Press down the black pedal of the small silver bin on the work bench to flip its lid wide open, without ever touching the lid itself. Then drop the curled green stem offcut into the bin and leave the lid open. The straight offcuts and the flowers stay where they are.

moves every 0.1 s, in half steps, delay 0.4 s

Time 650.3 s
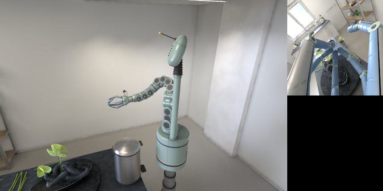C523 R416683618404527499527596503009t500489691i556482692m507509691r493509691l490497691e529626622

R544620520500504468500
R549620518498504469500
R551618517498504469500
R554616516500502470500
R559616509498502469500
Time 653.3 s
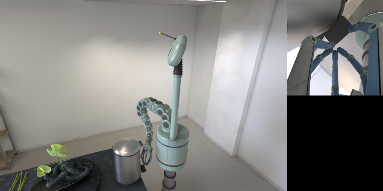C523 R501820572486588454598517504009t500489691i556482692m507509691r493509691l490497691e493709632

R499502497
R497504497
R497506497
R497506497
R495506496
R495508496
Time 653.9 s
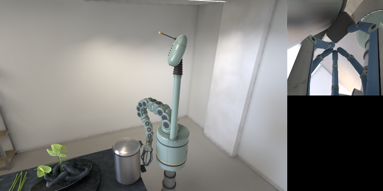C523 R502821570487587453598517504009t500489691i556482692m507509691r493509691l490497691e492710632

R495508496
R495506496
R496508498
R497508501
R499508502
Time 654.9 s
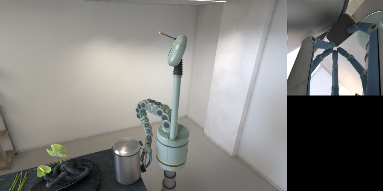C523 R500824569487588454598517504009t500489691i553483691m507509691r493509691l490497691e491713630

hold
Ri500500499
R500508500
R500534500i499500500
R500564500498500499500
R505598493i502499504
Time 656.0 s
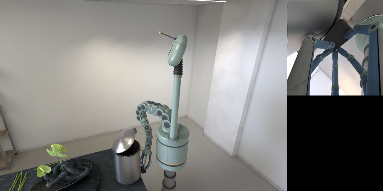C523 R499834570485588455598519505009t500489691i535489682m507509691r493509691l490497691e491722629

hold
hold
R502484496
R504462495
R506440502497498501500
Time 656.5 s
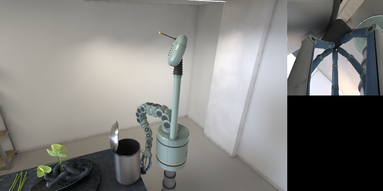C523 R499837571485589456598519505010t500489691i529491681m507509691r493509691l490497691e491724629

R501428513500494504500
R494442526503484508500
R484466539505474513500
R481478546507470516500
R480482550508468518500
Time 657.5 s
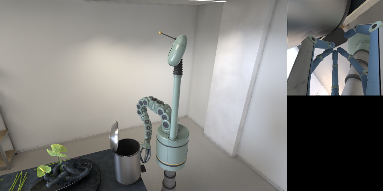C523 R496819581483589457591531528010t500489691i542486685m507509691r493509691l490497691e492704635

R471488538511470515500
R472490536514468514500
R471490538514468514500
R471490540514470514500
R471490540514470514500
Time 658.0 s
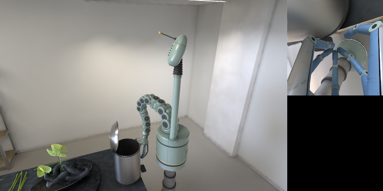C523 R488815595481590461570541558010t500489691i542486685m507509691r493509691l490497691e491694638

R470492535514468514500
R470492535514468514500
R471494538514470514500
R471496538514470514500
R470498537514468514500
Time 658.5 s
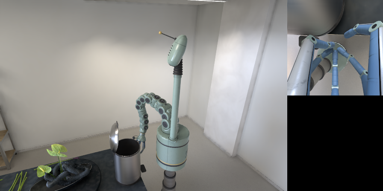C523 R482813604480592466547540579010t500489691i542486685m507509691r493509691l490497691e488689636

R470498537514468514500
R471498538514470514500
R469500539514470512500
R465502542515468511500
R465502544516468509500
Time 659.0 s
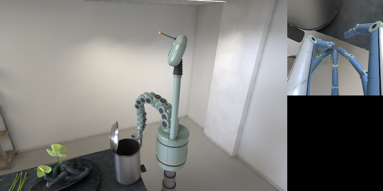C523 R473812616477593471513532594010t500489691i542486685m507509691r493509691l490497691e486686635

R464502546517468507500
R464504546517468507500
R463504548517468507500
R463504548517468507500
R464506546517468507500
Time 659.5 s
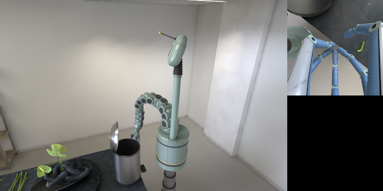C523 R465812626476594476484521597010t500489691i542486685m507509691r493509691l490497691e485686637

R463508543517468507500
R466510540515468506500
R467508538515470506500
R474506531513478505500
R482504523508486506500
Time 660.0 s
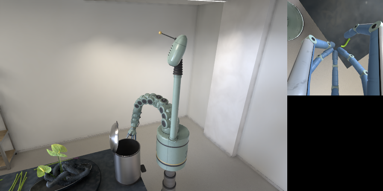C523 R455813639478596483454505589010t500489691i542486685m507509691r493509691l490497691e484688641

R493504512503492503500
hold
hold
hold
R500506500
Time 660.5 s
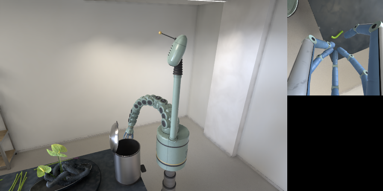C523 R448815648477597488435493576010t500489691i542486685m507509691r493509691l490497691e483691645

R500518500e499518497
R498532499e500532496
R500538500e499538497
R500534500e502532496
R501522498e501520498
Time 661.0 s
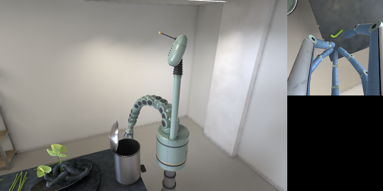C523 R448816649476596488434493575010t500489691i542486685m507509691r493509691l490497691e484692646

Re501506498
R500500500
hold
hold
R498502499501500498500t500496501i507498502m503504501r497504501l491497503
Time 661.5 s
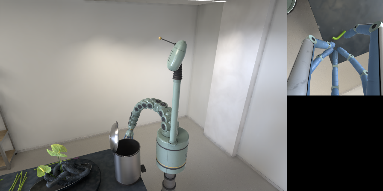C523 R448824648476596488434493575010t500489691i542486685m507509691r493509691l490497691e483700645

R492508494503498493500t500475491i574476496m515520487r485520487l395466492
R483516489507498488500t500480482i594469480m511515474r489515474l374459473
R474526485510496480500t500490476
R468532483514496476500t500505485m498498489r502498489
R470540488516496476500t500506493m494492498r506492498
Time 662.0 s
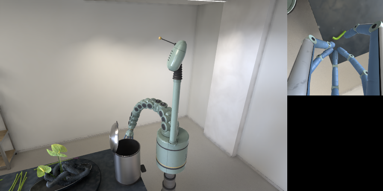C523 R448824648477597488434493575012t500488691i544486686m507510692r493510692l487496692e483700645

R474544489515496480500m497496500r504495500
R485540494510498487500t500503499m497496500r503496500
R491536496t500505500m498497500r502497500
R492528499t500503499m499499499r501499499
R496522498t500508497i496501504m497495497r504495497l505502504
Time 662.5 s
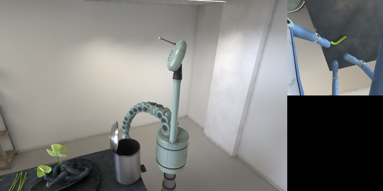C523 R442832645495600496431499572037t500474666i638455666m514520666r486520666l362455666e469708636

R499518497t500502500i500500499m499499500r500499500l500500499
R499516497t500502499i499500501m498497499r502497499l501500501
R498516499t500498502i503499497m501501502r499502502l497499498
R498516499m501501501
R500512500i503499497r499502501
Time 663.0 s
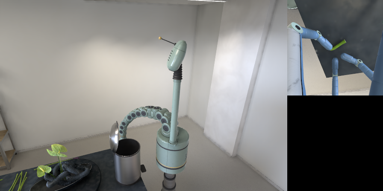C523 R440841644501600500430500571024t500481664i637455666m511515664r490514664l363456667e465718632

Ri503499497
hold
hold
hold
R500504500
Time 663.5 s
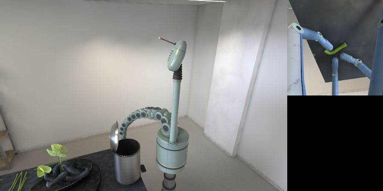C523 R440845644501600501430500571024t500481665i636456668m510514665r489515666l362455666e466722632

R500508500
R500512500
R500512500
R500512500i501500498
R500500500i498501502
Rt500500501
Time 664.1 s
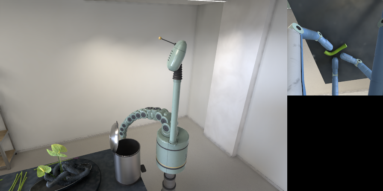C523 R440846644501600501430500571024t500481666i637456667m511515665r489515666l362455666e466723632

Ri498501502
Ri499500500
hold
Ri499500500
Rt500501500i504499495m499499500r501499500
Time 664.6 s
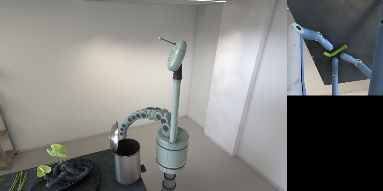C523 R440847644500600500430500571024t500481666i636456667m511515665r489515665l362455666e466725633

R501502503t500505500i504499496m497496500r503496500
Rt500505500i503499497
Rt500504500m497496500r503496500
Rt500503500m497496500r503496500
Rt500503500m497496500r503496500
Rt500504500m497496500r503496500
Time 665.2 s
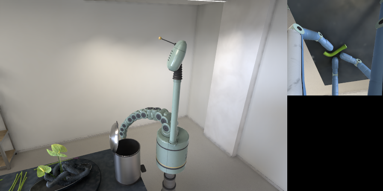C523 R440847644500600500430500571020t500483666i636456668m509513665r490513665l362455666e466725633

R500504500t500504500m497496500r503496500
Rt500499500m500499500r503495500
Rt500501498i501500499m499498498r502498498l501500501
Rt500504497i497501503m497496497r503496497l505502505
Ri493502506l509503508
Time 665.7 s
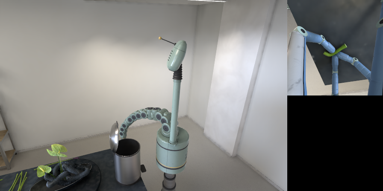C523 R440847644500600500430500571006t500490666i636456668m505507666r495507666l362455666e466725633

Ri490503508l510503509
Ri489504509l508503507
R502498501i491503507l506502505
R502488501i491503507l504501503
R502472501i491503507
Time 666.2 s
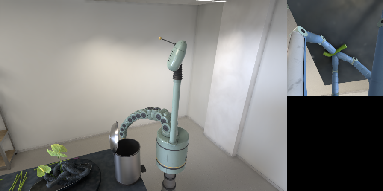C523 R440847644500600500430500571004t500491665i636456668m505506665r495506666l367457671e466725633

R498456499i491503507
R497434497i491503507
R499412497i490503506l499500499
R499398493502498501500i492503505
R499394491503494503500i494502503
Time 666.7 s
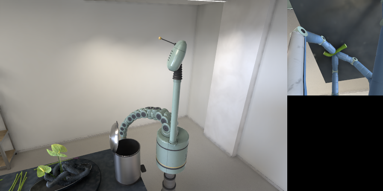C523 R440844644500600500430500571004t500491665i627459675m505506665r495506666l378460679e466721633

R500394489505492509500i494502503
R498394488504492510500
R501394487505492509500
R499394487507490509500
R502394486507490509500
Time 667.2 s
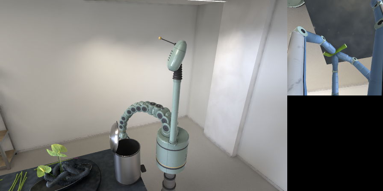C523 R439821643498600503429497570004t500491665i614463684m505506665r495506666l382462682e465697629

R502394486507490509500
R504396484507490509500
R505396483507490509500
R509396478507490509500
R516400472506486507500
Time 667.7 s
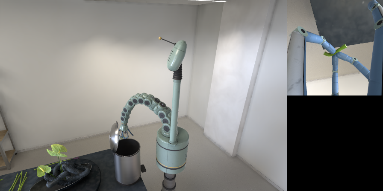C523 R439792640486599508424484563004t500491665i609464686m505506665r495506666l382462682e471668619

R521404463504482502500
R528410458503480497500
R535422445503478497500
R543436433503478497500
R544456419503476497500
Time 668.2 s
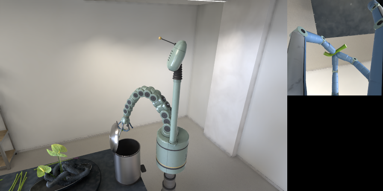C523 R440763634475596513420472553004t500491665i609465686m505506665r495506666l382462682e485644609

R540472408503474499500
R531484403500470500500
R528494399498466499500
R522500399498462499500
R520508398496462498500
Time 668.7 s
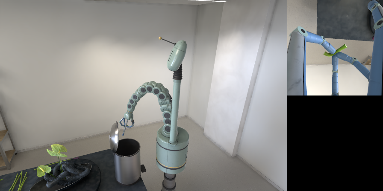C523 R450744618473595512411470535004t500491665i609465686m505506665r495506666l382462682e501628594

R518512397496462500500
R516512398495464502500
R517512401497464503500
R515512407497466501500
R510510422496472500500
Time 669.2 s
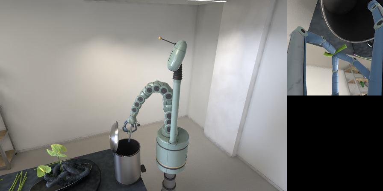C523 R458743587469595502405469502004t500491665i609465686m505506665r495506666l382462682e511624581

R508508445496480500500
R503504471497488501500
R500500489
hold
hold
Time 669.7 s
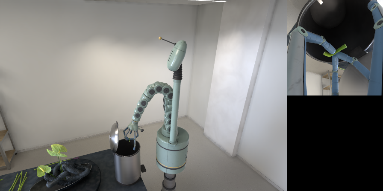C523 R461746564469595492408468477004t500491665i609465686m505506665r495506666l382462682e512626574

hold
Rt500501499m499498499r501498499l498499499
Rt500499500m500501500r500501500l499500500
Rt500499500
Rt500498500m501501500r499502500l501500501
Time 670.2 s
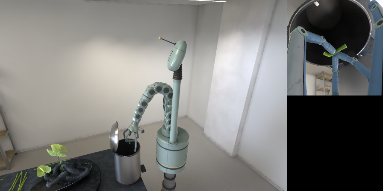C523 R462746560469594490410467472004t500491665i609465686m505506665r495506666l382462682e512626574

Rt500498500m501502500r499502500
Rt500496500i505498497m503504500r497504500l496499497
Rt500491500i516495490m506508500r494508500l488496491
Rt500487502i521493486m508511500r492511500l487496490
Rt500490501i519494487m507509500r493509499l489497491
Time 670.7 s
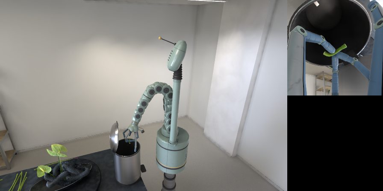C523 R462746560469594490410467472007t500489665i609465686m505508666r494508666l382462683e512626574

Rt500495500i511496491l494498495
Rt500499499i506498495l495498495
Ri504499496l495498495
Ri505498495l495498495
R500498500
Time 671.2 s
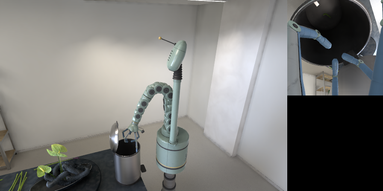C523 R462746560469594490410467472038t500474667i634456669m515520666r485520665l370458673e512626574

Ri504499496
R500496500
R502488501502500496500
R506476502500500494500
R516456504502500490500
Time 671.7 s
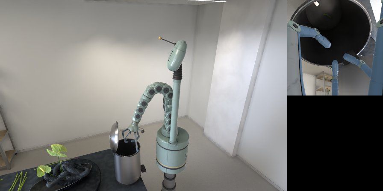C523 R462746560469594490410467472040t500474666i635456669m515521666r484521665l362455666e512626574

R527436509504500484500
R540428512504500480500
R550428516503500477500
R554434520503500477500
R559446520505500478500
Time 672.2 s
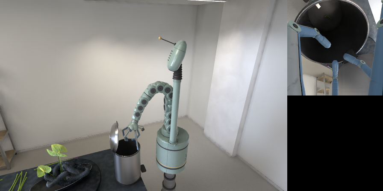C523 R463740561472596490408471472040t500474666i636456668m515521666r484521665l362455666e515622574

R550458516503500482500
R538472513502500486500
R522486509
hold
hold
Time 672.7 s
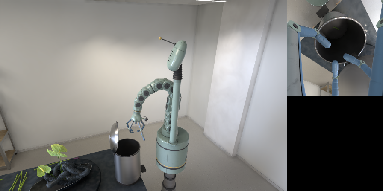C523 R479721566491599494405489472040t500474666i636456668m515521666r484521665l362455666e529611575

hold
hold
hold
hold
hold
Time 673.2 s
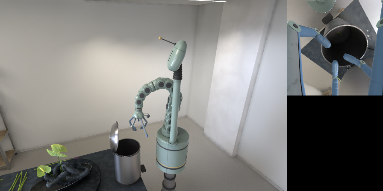C523 R483719567495600494404494472040t500474666i636456668m515521666r484521665l362455666e530611576

hold
hold
hold
hold
hold
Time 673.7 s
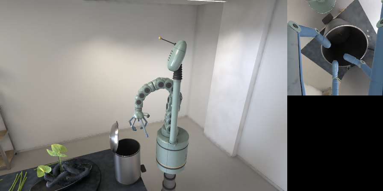C523 R483719567496600494404494472040t500474666i636456668m515521666r484521665l362455666e530611576

hold
hold
hold
hold
hold
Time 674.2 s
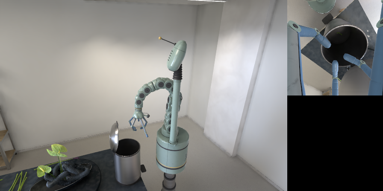C523 R483719567496600494404494472040t500474666i636456668m515521666r484521665l362455666e530611576

done
